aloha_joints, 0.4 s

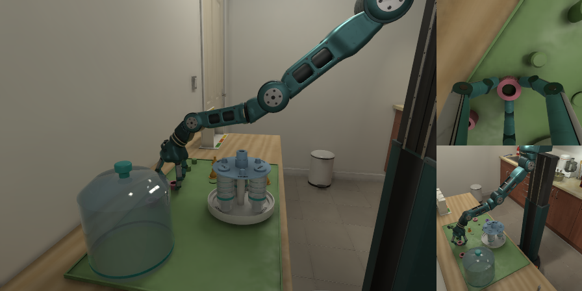R joints 5 41 36 9 -34 164, 667 -43 26, 8 -4 -100, -99 -9 -7, 44, tips 0 -30 153, 26 15 153, -27 16 152. Torso joints 800. Base. Camera 383 749 421, 14 -94 -30, -99 -15 -1
[0.080, 0.722, 0.634, 0.149, -0.590, 2.864, 0.30, 0.000, -0.030, 0.153, 0.026, 0.015, 0.153, -0.027, 0.016, 0.152, 0.800, 0.000, 0.000, 0.000]

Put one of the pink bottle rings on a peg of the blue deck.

[0.080, 0.722, 0.625, 0.152, -0.579, 2.860, 0.17, 0.000, -0.021, 0.150, 0.015, 0.009, 0.149, -0.018, 0.010, 0.150, 0.800, 0.000, 0.000, 0.000]
